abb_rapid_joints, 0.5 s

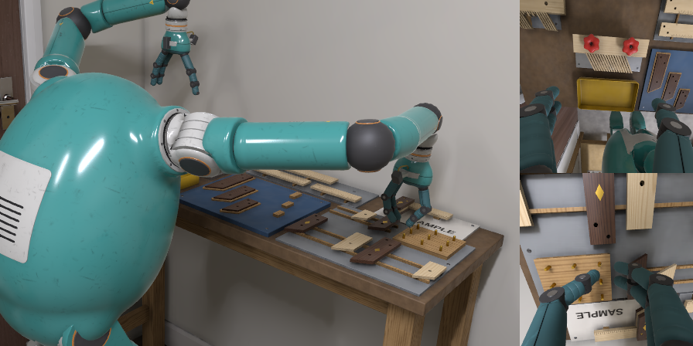R joints 65 98 -44 89 103 -87 -78, 462 -501 50, -2 7 -100, 2 100 6, 19, tips 0 -18 145, 12 19 146, -12 18 146. L joints 123 74 -65 106 -65 106 -25, 439 198 237, 0 0 -100, 0 -100 0, 126, tips 0 75 145, 12 -74 147, -12 -74 147. Torso joints 416. Base. Camera -848 -1065 640, 75 56 -34, 61 -79 5
T_ROB_R: MoveAbsJ [65.2,98.2,-44.2,88.7,103.1,-87.0,-78.2], vmax, fine, tool0;
T_ROB_R: g_MoveTo 19.3;
T_ROB_R: Set_thumb [0.0,-18.0,145.1];
T_ROB_R: Set_index [11.5,18.7,146.0];
T_ROB_R: Set_middle [-11.5,18.2,146.3];
T_ROB_L: MoveAbsJ [122.6,74.0,-65.5,106.3,-64.9,106.1,-25.0], vmax, fine, tool0;
T_ROB_L: g_MoveTo 126.1;
T_ROB_L: Set_thumb [0.0,75.1,145.4];
T_ROB_L: Set_index [11.5,-74.0,146.6];
T_ROB_L: Set_middle [-11.5,-74.0,146.6];
Set_torso [416.0];
Set_base [0.0,0.0,0.0];

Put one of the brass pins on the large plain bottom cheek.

T_ROB_R: MoveAbsJ [63.8,97.6,-44.6,86.9,102.5,-85.5,-80.0], vmax, fine, tool0;
T_ROB_R: g_MoveTo 0.0;
T_ROB_R: Set_thumb [0.0,-7.2,141.6];
T_ROB_R: Set_index [11.5,9.4,144.0];
T_ROB_R: Set_middle [-11.5,9.2,144.2];
Set_base [0.0,-0.1,0.0];
